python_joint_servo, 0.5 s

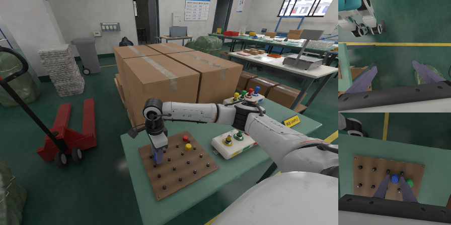R joints 64 43 -71 100 -108 93 -28, 463 -212 21, 0 0 -100, 99 -16 0, 38. L joints 141 60 -124 101 -65 97 -144, 417 342 281, 0 0 -100, 0 100 0, 128. Torso joints 351. Base. Camera 141 -50 527, 66 -46 -59, -58 -82 0
right.servo_j([1.118, 0.757, -1.245, 1.743, -1.888, 1.626, -0.486])
right.gripper.move(0.038)
left.servo_j([2.458, 1.043, -2.157, 1.768, -1.129, 1.698, -2.516])
left.gripper.move(0.128)
torso.move(0.351)
base.move(0.000, 0.000, 0.000)

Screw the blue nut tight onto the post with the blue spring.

right.servo_j([1.118, 0.759, -1.244, 1.744, -1.888, 1.626, -0.486])
right.gripper.move(0.024)
